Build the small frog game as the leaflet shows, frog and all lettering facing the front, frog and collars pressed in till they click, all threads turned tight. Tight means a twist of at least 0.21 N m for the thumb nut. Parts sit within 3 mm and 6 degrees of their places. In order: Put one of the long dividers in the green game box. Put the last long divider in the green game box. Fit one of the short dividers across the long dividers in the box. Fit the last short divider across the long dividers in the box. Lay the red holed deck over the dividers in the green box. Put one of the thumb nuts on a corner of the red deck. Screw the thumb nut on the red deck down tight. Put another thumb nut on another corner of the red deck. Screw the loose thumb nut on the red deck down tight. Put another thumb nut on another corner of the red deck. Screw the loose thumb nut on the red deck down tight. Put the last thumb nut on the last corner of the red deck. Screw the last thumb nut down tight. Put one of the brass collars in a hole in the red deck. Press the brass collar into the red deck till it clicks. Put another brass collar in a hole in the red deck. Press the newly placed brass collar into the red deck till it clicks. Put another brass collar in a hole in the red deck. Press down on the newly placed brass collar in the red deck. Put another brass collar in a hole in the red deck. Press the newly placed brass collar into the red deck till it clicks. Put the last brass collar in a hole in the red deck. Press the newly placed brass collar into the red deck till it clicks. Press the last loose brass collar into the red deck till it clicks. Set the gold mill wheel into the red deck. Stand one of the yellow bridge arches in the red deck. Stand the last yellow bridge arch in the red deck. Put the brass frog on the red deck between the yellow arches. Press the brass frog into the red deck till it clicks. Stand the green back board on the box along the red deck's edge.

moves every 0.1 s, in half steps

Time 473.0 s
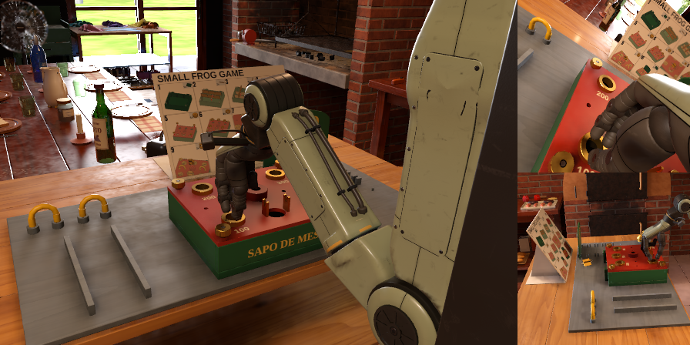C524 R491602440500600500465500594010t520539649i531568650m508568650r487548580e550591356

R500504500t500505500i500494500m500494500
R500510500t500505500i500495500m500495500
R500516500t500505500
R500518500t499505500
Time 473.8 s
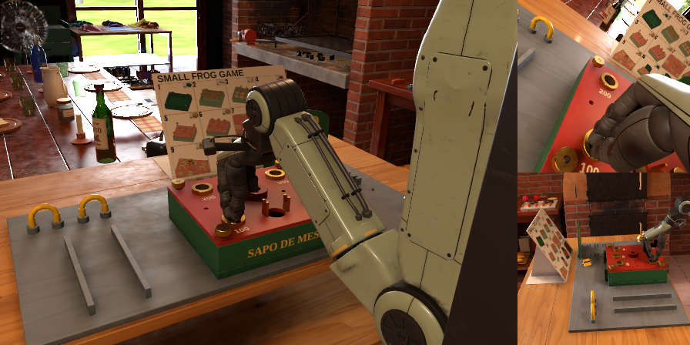C524 R491603439499600500465500594000t519549648i530559649m508559649r487549578e551591355

Rt505536483i496484492m498485491
R497538510m498486492r500500497
Ri496486493r500500497
Rt505533484i495488494r500500497
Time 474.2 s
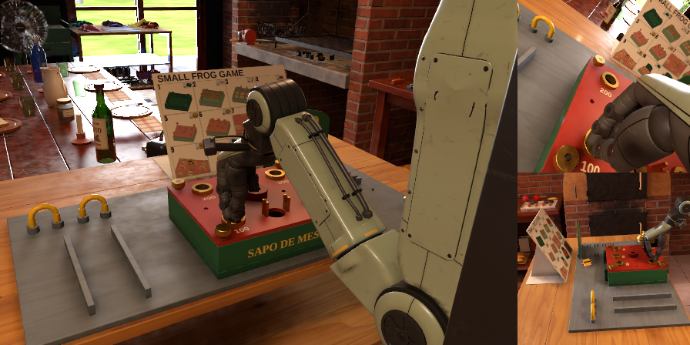C524 R492604438499600499465500594000t519550648i532557648m508558648r487548574e551591355

Rr500501497
R496534512i495489495m498489493r500501497
R496520512t505532483r500501497
R497502510t504526487i496492496m496492495r500501497
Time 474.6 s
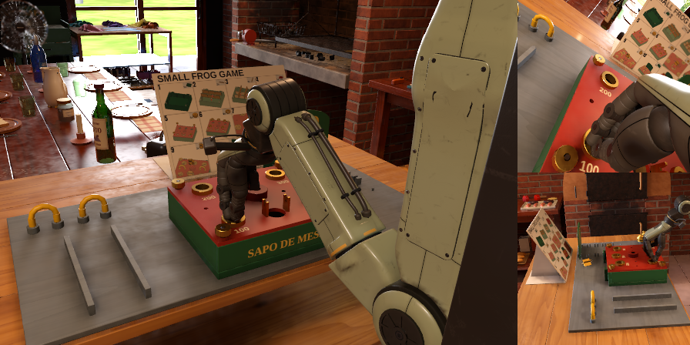C524 R492604439500600499465501594000t521551647i533557649m510558648r487550570e551591355

R495476509502502498500t503524488i496494497m496494496
R495454509t504523488i496492496r500501497
R484456528t503513493i498494497m500497498r500501497
R469472554t502504498i498497499m501501501
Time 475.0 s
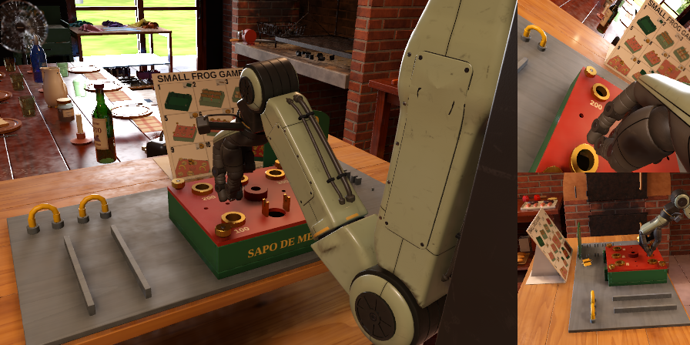C524 R489596444500600500466500594000t520556644i533560649m505557647r487551566e546591362

R458492573t500495501i499501501m501505503r499501497
R453506581t500492502i500502501m501506503r499501500
R453508581r500500503
R458506575t500496501i500501500r500499506
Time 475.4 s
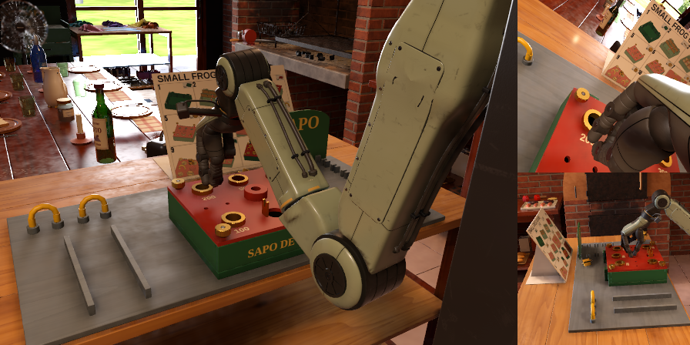C524 R478597462501600499466501594000t520548646i533562650m506563650r486552567e535589377

R466506564t501505499i499497499m500497499r500498506
R471508551t502519493i497491496m500490495r500499504
R482516534t504530486i495485493m500484491r500500501
R490520515t503525488i495487494m500488493r500501497
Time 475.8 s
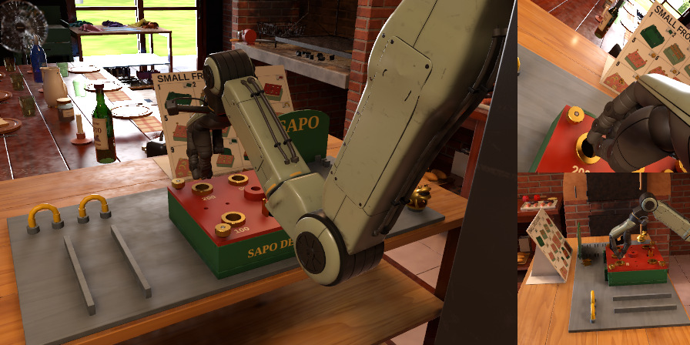C524 R473599471501600499466501594000t521555645i533560649m507559648r486550572e530586385

R498514502t502516493i496491496m498493496
Rt500507496i497495498m499497498r500501497
Rt500496501i498499500m502505503r500501497
Rt499490503i499502501m502507504r500501497
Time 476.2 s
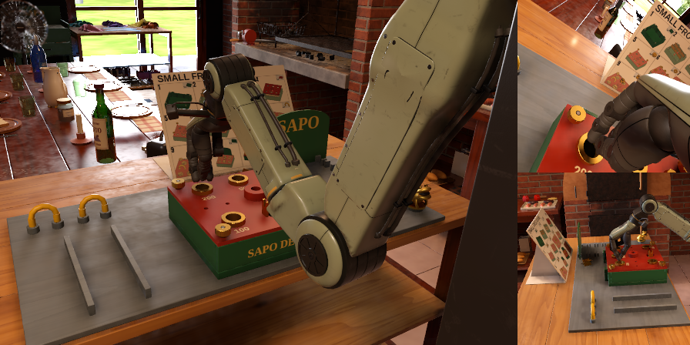C524 R473600472500600500466500594000t521557644i533563650m506556647r486552567e530586384

R500502502t499490503r501500500
Rr500499503
R500504500i500499500m500506503r500498505
R498512500i500499500
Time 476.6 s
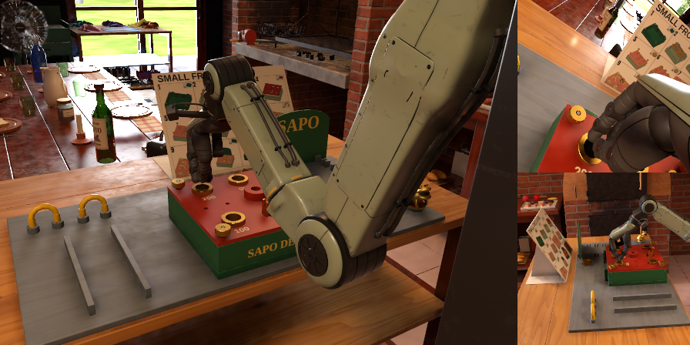C524 R473601472500600500466500594000t521551645i533564651m506561650r486550570e530586384

R498518500500498500500r500499503
R498516502t500504499i499497499m500498499r500499502
R500516502t502519493i497490496m499491495r500500501
R502522498t504530486i495485493m499485491r500501499
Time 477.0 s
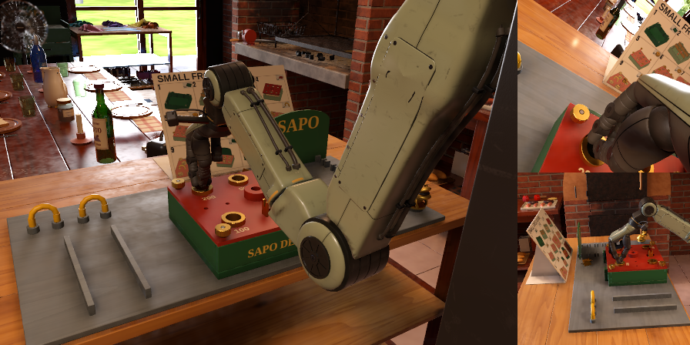C524 R472603472500600501465499594000t520554645i532560650m506559648r486550572e531587383

R502530496t503526488i496487494m500488493r500501497
R502540496t502516493i497491496m497493496r500501497
R501544494496500498500t500508496i497496498m497497498r500501497
R501544492t501497501i498501501m502503502r500501497
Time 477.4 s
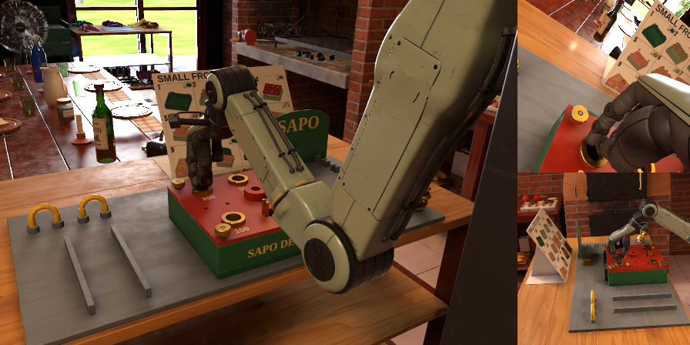C524 R472604473497600502466497594000t519558643i532558649m505557647r486551568e532587382

Rt500490502i500505502m502506503r500501497
Ri501505502r500500499
Rt499491502i502505502r500499503
Rt499492502m500505503r500498504
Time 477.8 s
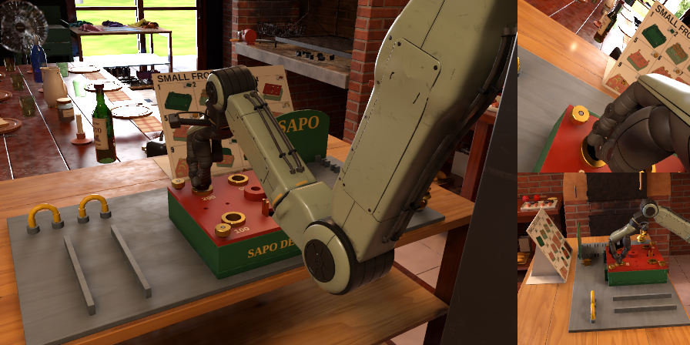C524 R472604473497600502465497594000t520555643i532558649m506558648r486551567e532587382

Rt499492502i502506503m499506503r500499504
R503534494t498490502i503509503m498508503r500499503
R503516494t498480503i504519504m499518504r500499505
R501494496t499473502i504530503m500527504r500499507
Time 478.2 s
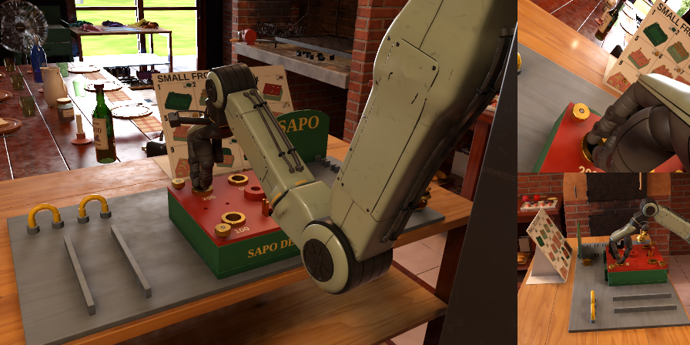C524 R473603472498600501465499594000t518544645i532561650m505564649r486549573e532587383

R498466500t500477501i503530502m500526503r500499507
R501442510500502498500i501522499m502517499
R508430519500504498500t501495501i498510498m502506498
R514448532500512500500t501500501i497501498
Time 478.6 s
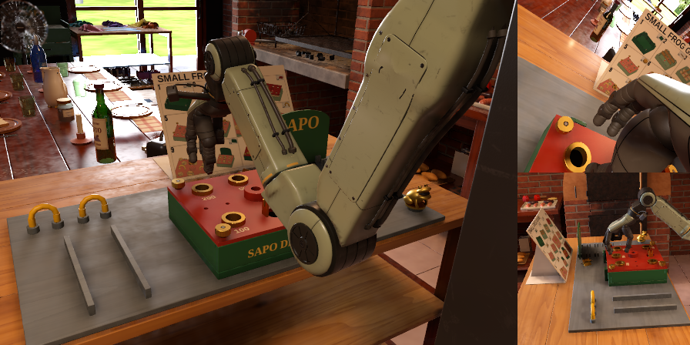C524 R474591475500600501468499595051t518521647i534592652m507590651r486548580e528585388

R518484549498524500500i498498499m501499500
R522512561498532500500t501502501
R525520570500534500500i499498500m500499500
R529522574502534498500
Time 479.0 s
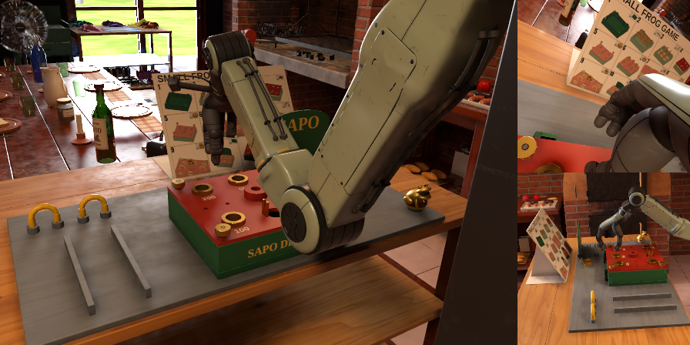C524 R479593489499600499491501600047t519523648i532589651m507589651r486548580e525581396

R529520574502534498500m500499499
R529520572502534500500t500501500
R527522572502536500500i499499499m501499499
R529522574502536498500t501501501
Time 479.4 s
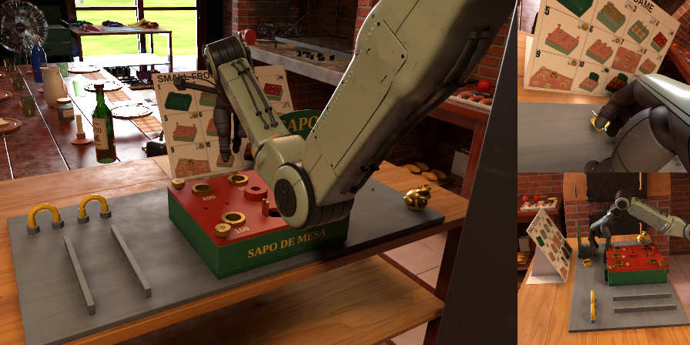C524 R485598505500600499518501598045t519524648i531588650m508588650r486548580e522576405

R527522574502534498500
R527522574502534500500
R529522574502534500500
R527520570502534498500
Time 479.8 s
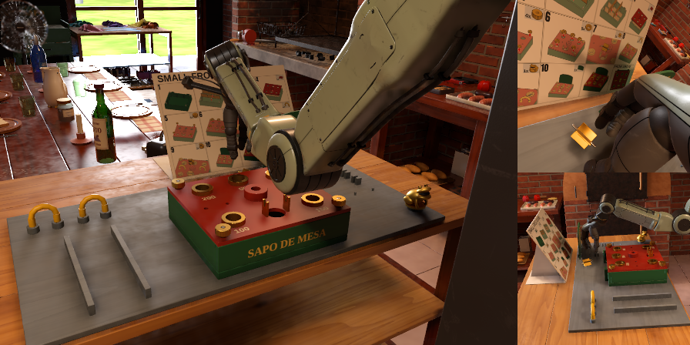C524 R491602519500600499540501592044t520524649i531588650m508588649r486548580e519568416

R524518564502534498500
R518528551504526501500
R510546530504512501500
R504552513
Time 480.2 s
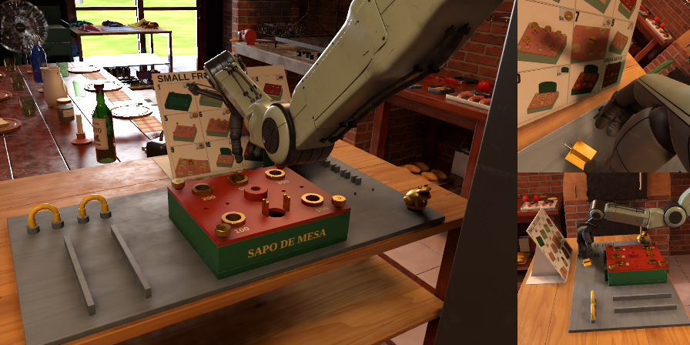C524 R495611531500600499556501583044t520524649i531588650m508588649r486548580e517560425

R501542504
R500526500
hold
R500502500
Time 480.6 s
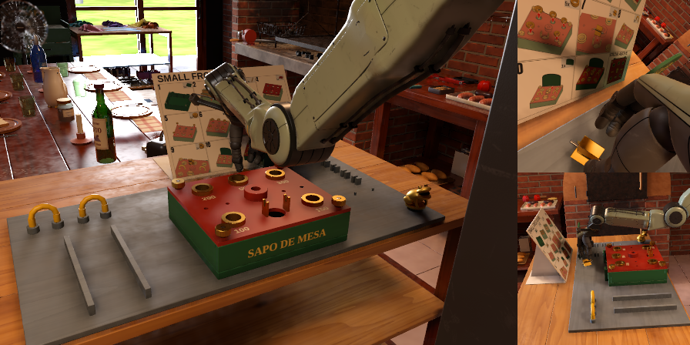C524 R495615531500600500556500583044t520524649i531588650m508588649r486548580e517560425

hold
hold
R500514500t500504499i500497500m500497500
R500528500t500506499i500495500m500496500
R500532500t500505500m500496500
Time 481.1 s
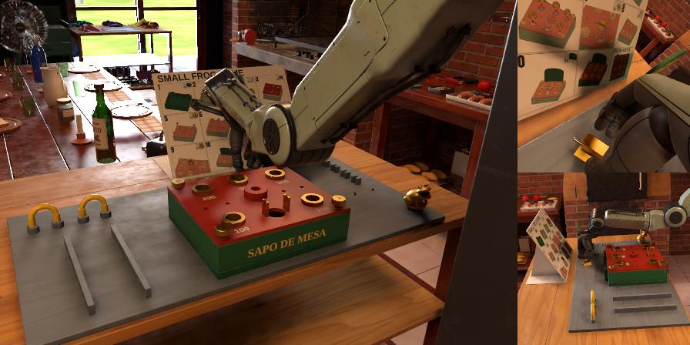C524 R495619531500600500556500583037t520529648i531584650m508585649r486548580e517560425

R500528500i500495500m500496500
R500520500500498500500t500502500i500496500m500496500
R500512500t500504500i500495500m500496500
R500506498500500500500i500495500m500496500
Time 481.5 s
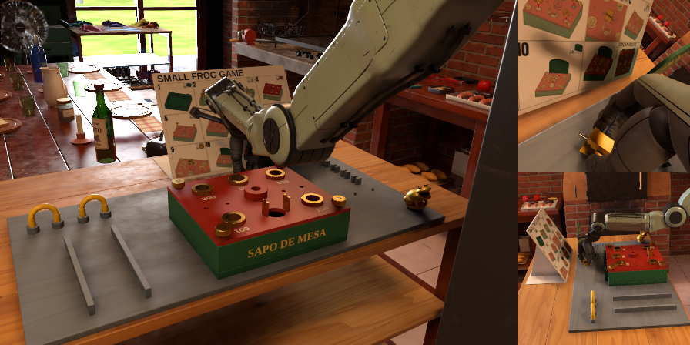C524 R495623531500600500556500583029t520531648i531579650m508580649r486548580e517560425

R500502500t499504500i500495500m500496500
Rt499504500i500495500m500496500
Rt500504500i500495500m500496500
Rt500504500i500495500m500496500
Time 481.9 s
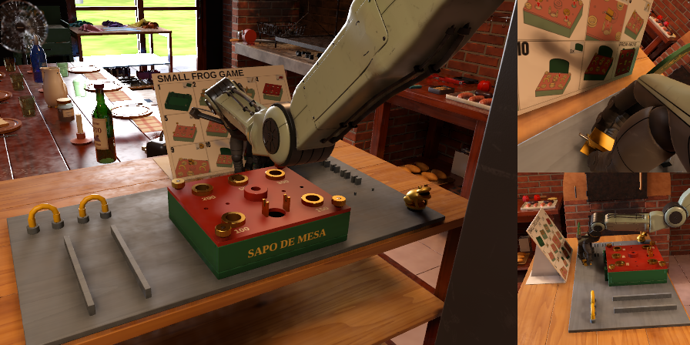C524 R495624531500600500556500583018t519536649i531573650m508575649r486548580e517560425

R500492500t500499500i500500499m500496500
R500470500i500501500m500496500
R501446496t500503499i500498500m500500499
R504426484t501509498i499495499m500499499r500500498
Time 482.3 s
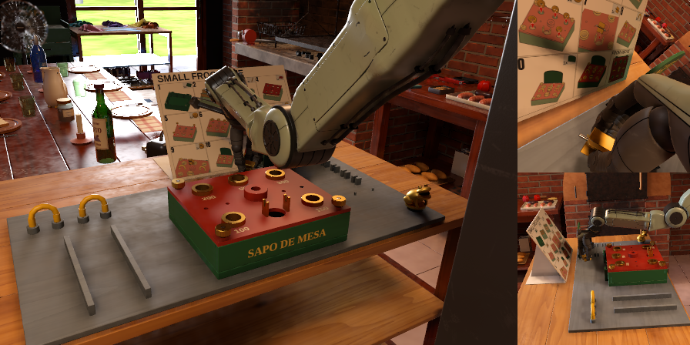C524 R495617531500600500556500583018t519535649i531573650m508572649r486548580e518561425

R506424470500494500500t501513497i499493498m500497498r500500496
R510446455498482500500t501512497i499493498m499495498
R511470445498474498500r500500496
R514478437498470498500r500500497
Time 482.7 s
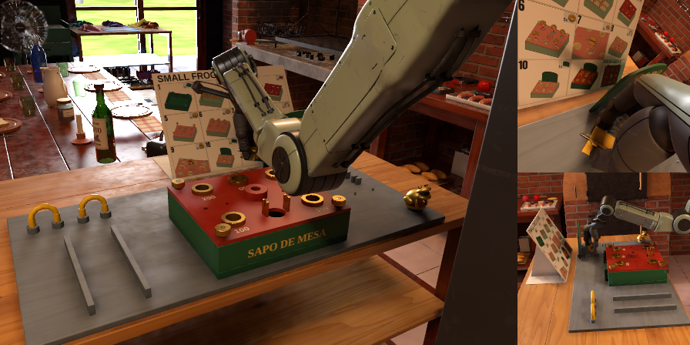C524 R497605522500600501546499589011t519541648i531570650m508572649r486548575e521569417

R515478427498468500500r500500497
R516476421498468500500r500501497
R519474414498466500500
R520474410498464500500r500501497
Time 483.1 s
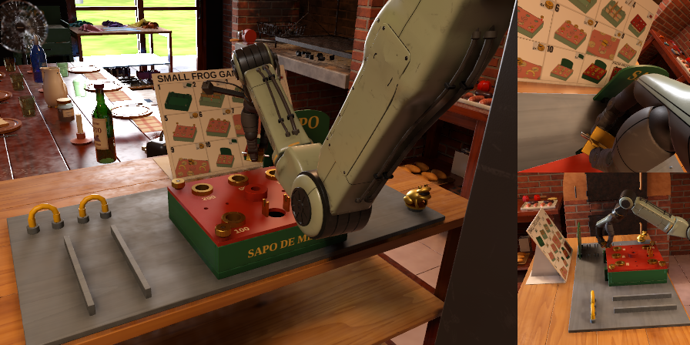C524 R501598502500600501519499598011t519541648i531570650m508571649r486549571e529579403

R520474408498462500500
R518472408496462499500r500501497
R520472408496464499500
R520472410498464500500
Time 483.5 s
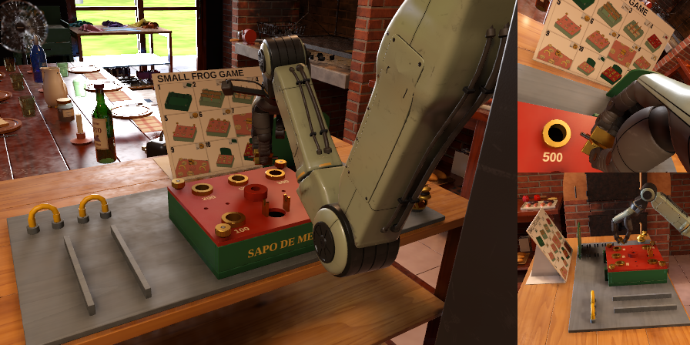C524 R505592482500600501491499600011t519541648i531570650m508571649r486550568e536586389

R518472410498462500500i499494498r500501499
R518472408496462499500
R520472408496462499500
R519478416496464499500
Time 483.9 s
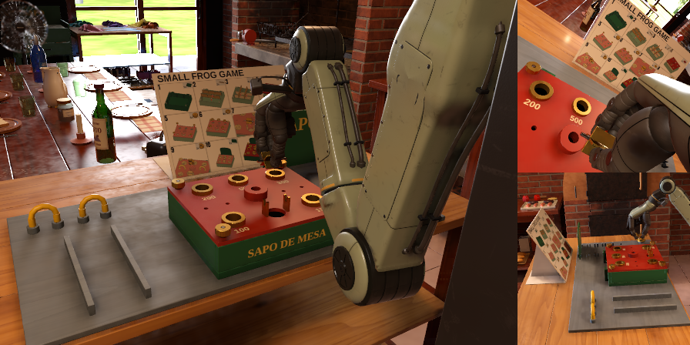C524 R509585462500600501463499593011t519541648i531570650m508571649r486551567e542589378

R515490427496468499500
R511512445496476501500
R506546469498488502500
R502562486498496500500
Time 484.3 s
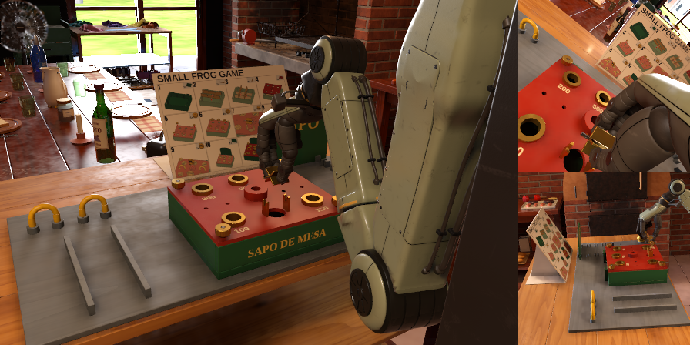C524 R511591452500600500450500587011t519541648i531570650m508571649r486551567e546591367

R501552494
R500532498
R500514500
hold
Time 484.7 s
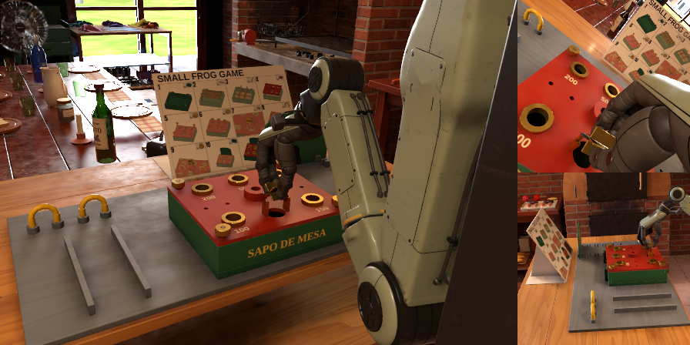C524 R511597451500600500450500587011t519541648i531570650m508571649r486551567e547591361

hold
R500500500502506498500t500508498
R500500500502512496500
R498500500503512494500
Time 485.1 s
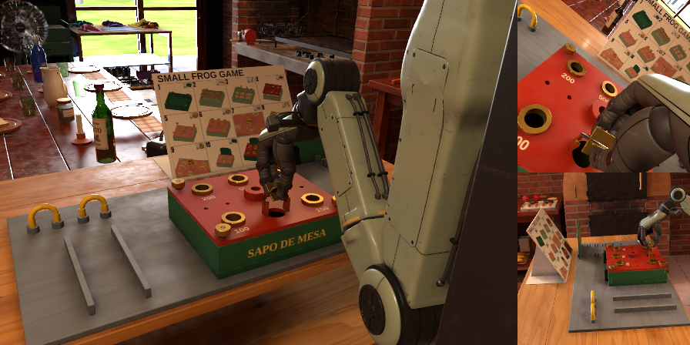C524 R511597451502600501454500589011t519540648i531569650m507572649r486551567e548591360

R498502502503512494500
hold
R500504500
hold
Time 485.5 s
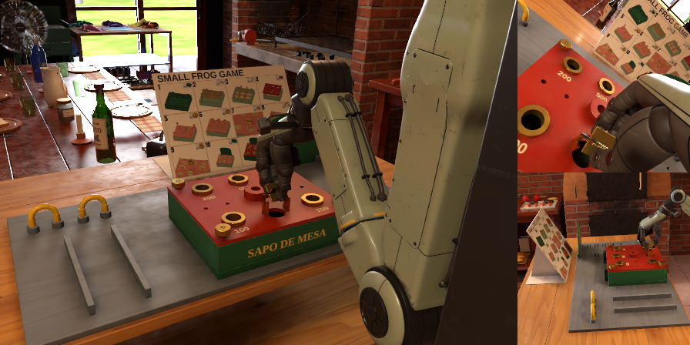C524 R511598451504600502459500591011t519540648i531569650m507572649r486551567e548591359

R500504498
hold
hold
hold
R500506500502502498500
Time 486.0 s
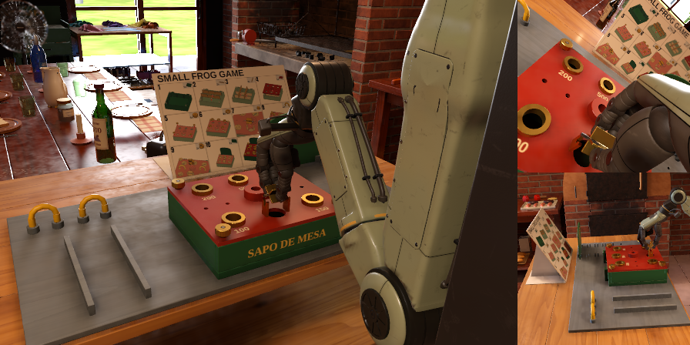C524 R511598451504600502459500591011t519540648i531569650m507572649r486551567e548591359

R498510500502504498500
R498508500
R500506500
R502504498
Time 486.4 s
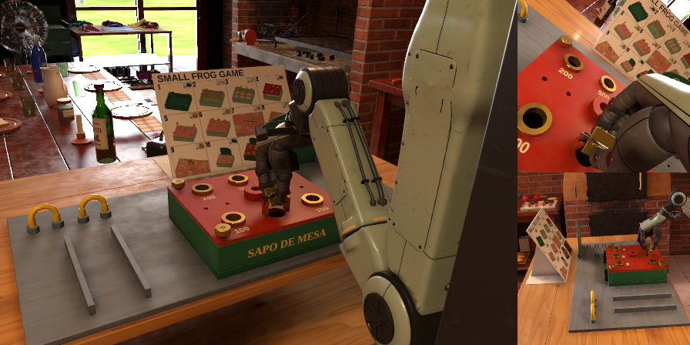C524 R511600451505600502460500592011t519540648i531569650m507572649r486551567e548591357

R502502496
R500500502
R495500505
R498500502
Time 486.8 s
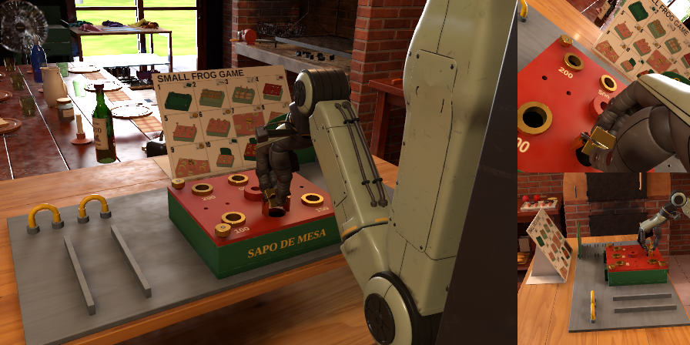C524 R511600452505600503460500592011t519540648i531569650m507572649r486551567e548591357

R503500494
R502502498
R497502506
R498504504
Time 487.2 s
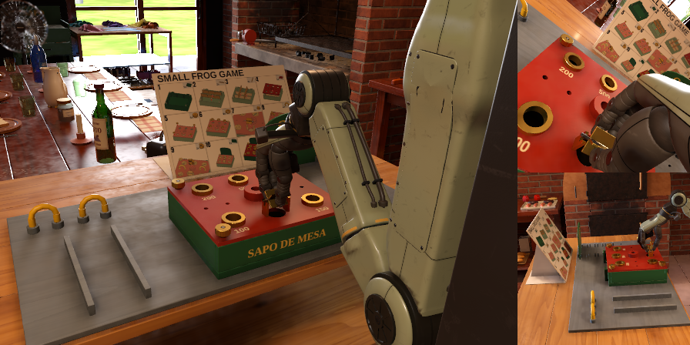C524 R511601452505600503460500592011t519540648i531569650m507572649r486551567e549591357

R500504498
hold
hold
hold
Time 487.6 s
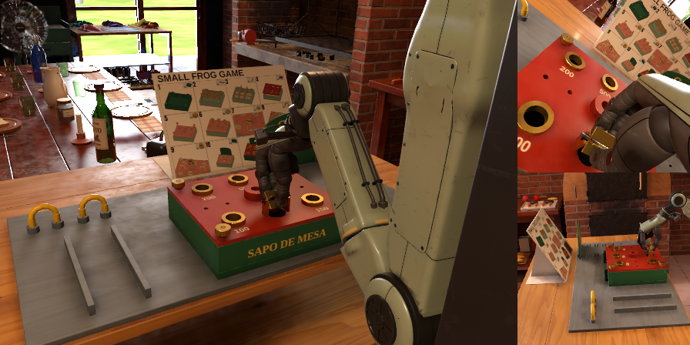C524 R511601451505600503460500592011t519540648i531569649m507571649r486551567e549591356

R500504500m500495498
R500508500
R500510500
R500508500
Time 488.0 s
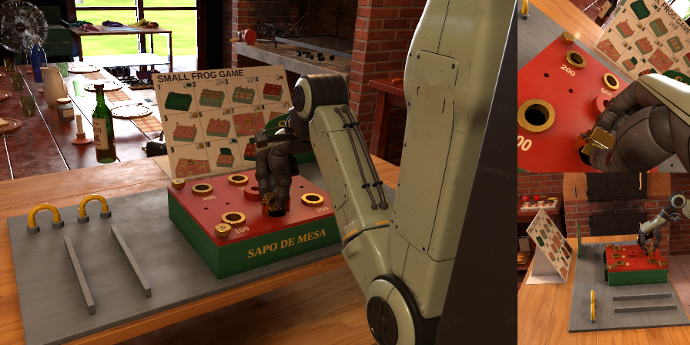C524 R511603451505600503460500592011t519540648i531569649m508571649r486551567e549591355

hold
hold
hold
Rt500504499i499497499m500497499
Rt501500500i500499500m500499500
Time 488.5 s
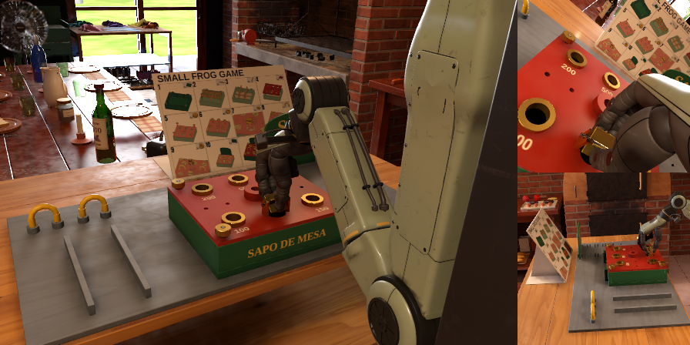C524 R511603451505600503460500592011t519540648i531569649m508571649r486551567e549591355

Rt500499500i500501500m500501500
hold
Rt500499500i500501500m500502500
Ri500502500m500502500
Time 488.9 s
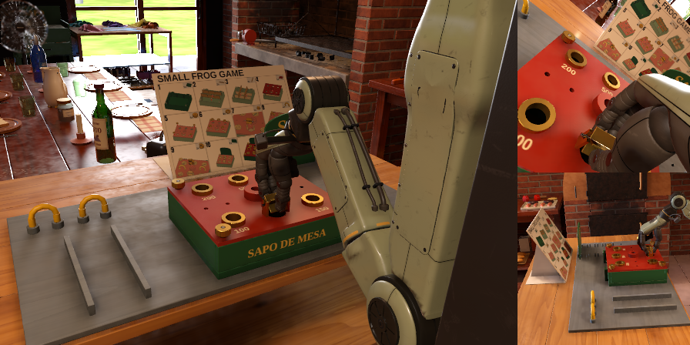C524 R511603451505600503460500592014t519538648i531570650m508572649r486551567e549591355

Rt500495500i500506500m500505500r500500501
Rt500491500i500511500m500509500r500498506
Rt501491500i500511500m500509500r500497508
Rm500507501r500497508
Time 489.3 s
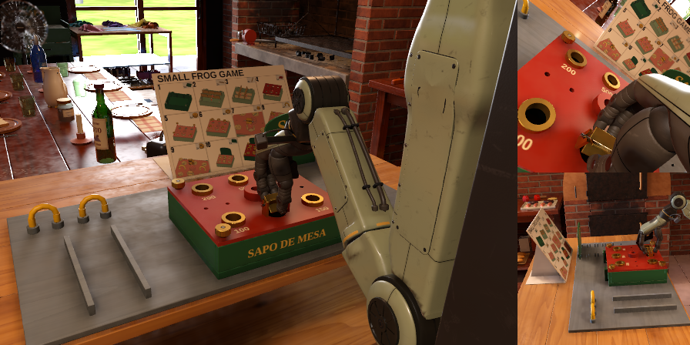C524 R511603451505600503460500592032t519530648i531581650m508581649r486549573e549591355

Ri500504500r500499506
Rr500500504
hold
hold
Rr500500501
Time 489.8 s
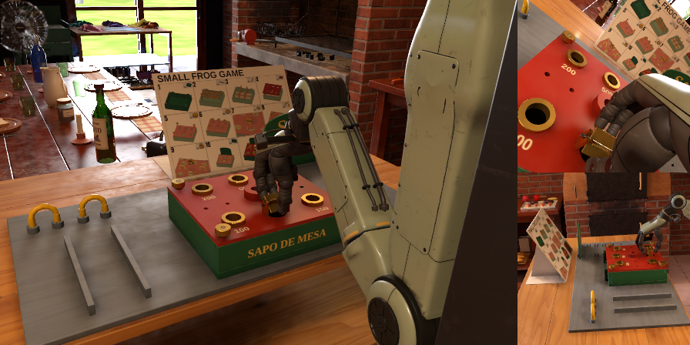C524 R511603451505600503460500592038t520528648i531585650m508585650r486548579e549591355

hold
hold
R500482500t500495500i500504500m500504500
R500458500t500492500i500508500m500508500
R500438500t500489500i500510500m500510500
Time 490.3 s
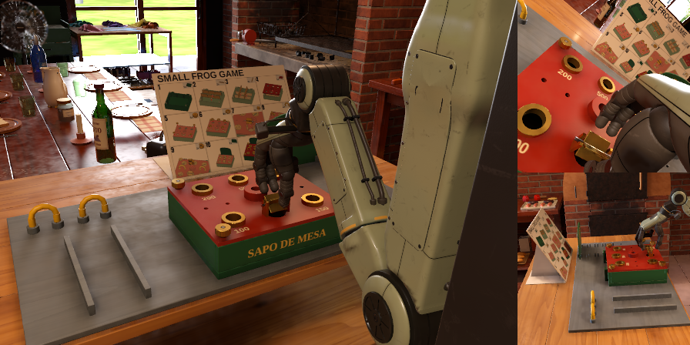C524 R511597451505600503460499592050t519522648i531591650m508591650r486548580e548591358

R496428501500498498500t500489500i500510500m500511500
R483438504500490498500t500489500i500510500m500511500
R467456508502484498500t500491500i500509500m500509500
R448482511504476499500
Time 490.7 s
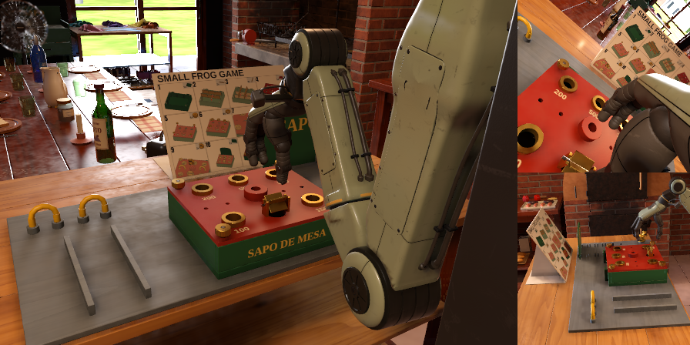C524 R506585453506600505452498588075t519509648i531603650m508603650r486548580e544590369

R436502514506468499500
R432512513506466497500
R430512513508466499500
R429512515508466499500
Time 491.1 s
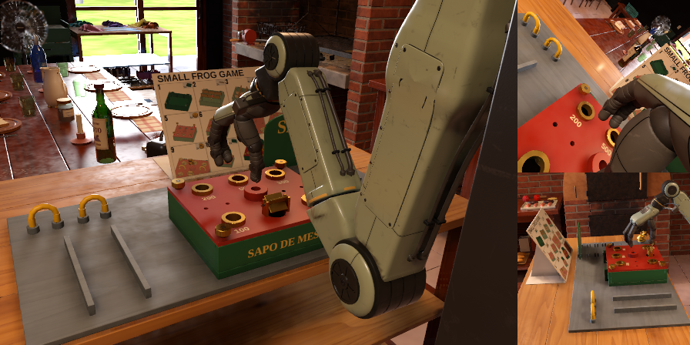C524 R490587456506599512431495572078t519508648i531604650m508605650r486548580e541590374

R431514515508466499500
R429514515508464499500
R429514515508466499500
R431512515508466501500
